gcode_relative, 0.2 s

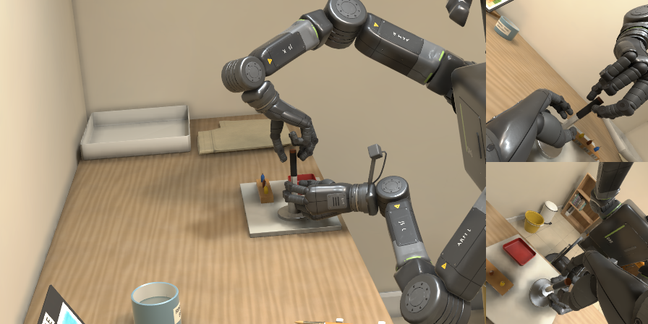R 471 -120 154, 0 0 -100, -97 -26 0, 26, tips 15 26 124, 23 67 125, 6 67 125, -10 40 66, -22 39 59. L 465 -113 82, 55 -83 -9, -83 -55 0, 23, tips 15 -28 124, 24 -65 126, 6 -66 125, -10 -40 66, -21 -39 59. Base. Camera 558 1551 741, 1 -94 -34, -100 1 -6

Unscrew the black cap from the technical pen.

T1 G91 G1 X0.9 Y0.5 Z-1.2 A0.0 B0.0 C0.0 S25.5
T2 G91 G1 X0.1 Y-0.3 Z-0.7 A0.0 B0.0 C0.0 S14.5
T2 M100 (thumb) 0.1 -2.3 0.0
T2 M100 (index) 0.0 3.1 0.1
T2 M100 (middle) 0.0 2.4 0.1
